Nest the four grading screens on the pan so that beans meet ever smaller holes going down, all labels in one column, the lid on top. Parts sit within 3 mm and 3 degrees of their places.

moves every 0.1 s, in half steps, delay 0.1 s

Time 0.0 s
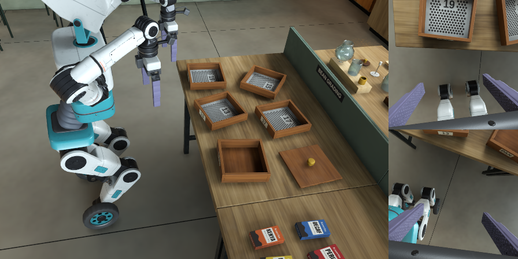C544 R468687488500600500537500407128e414643441 L478706591500600500537500407128e423651640

hold
B500500498
B500500492
B500500483
B500500475
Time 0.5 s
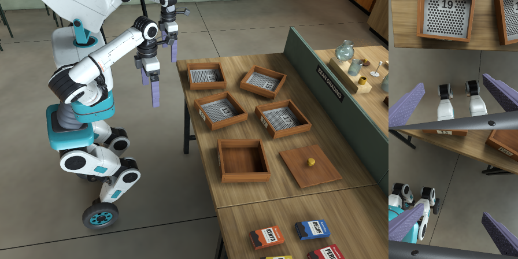C544 R467687487500600500535500406128e413643440 L479706590500600500535500406128e424651640

L500500498 B500500467
B500500460
R498500498 B500500453
B500500447
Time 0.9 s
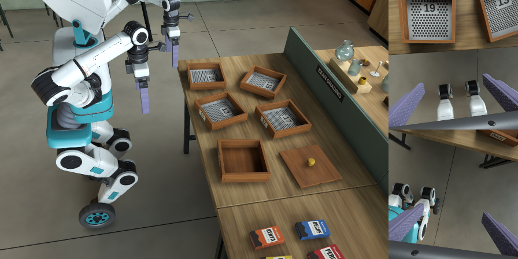C544 R459687477500600500525500403128e402643437 L483706578500600500525500403128e433651635

B500500440
L500500498 B500500435
B500500431
B500500427
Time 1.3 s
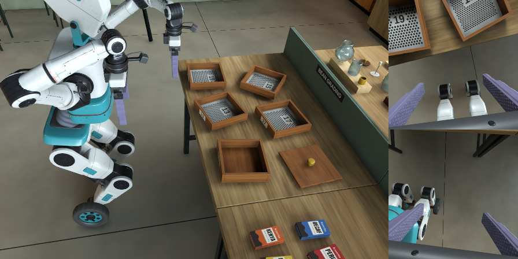C544 R444687463500600500506500400128e381643434 L486706557500600500506500400128e447651623

B500500423
B500500421
R498500500 B500500420
B500500420
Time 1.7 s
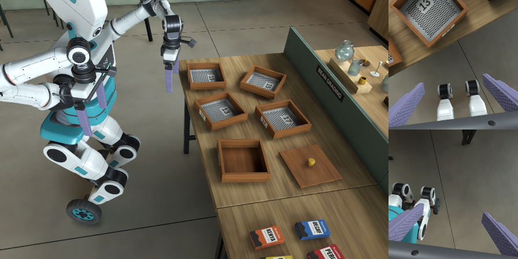C544 R421687449500600500482500402128e354643436 L485706530500600500482500402128e462651604

B500500420
B500500421
B500500423
B500500426
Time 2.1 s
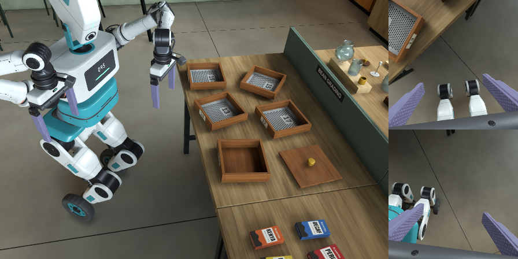C544 R394687441500600500458500409128e326644445 L477706504500600500458500409128e473651581

B500500429
B500500433
B500500439
B500500445
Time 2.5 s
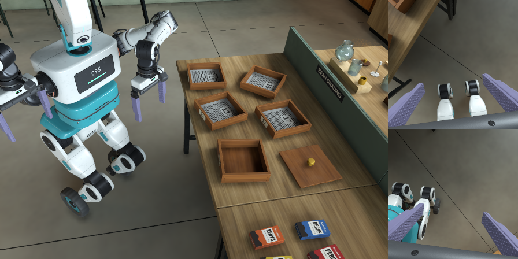C544 R371687440500600500440500420128e304644459 L464706484500600500440500420128e478651559

R502500500 B500500451
B500500457
L502500500 B500500465
B500500473
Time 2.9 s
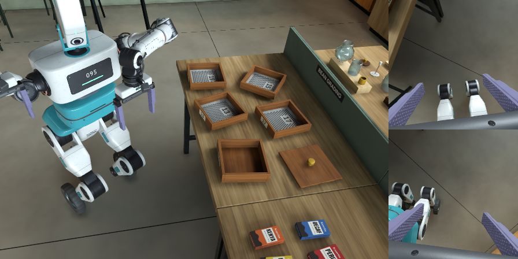C544 R355687442500600500429500430128e291643471 L454706472500600500429500430128e478651543

L502500502 B500500481
R502500498 B500500488
B501500496
B506500500
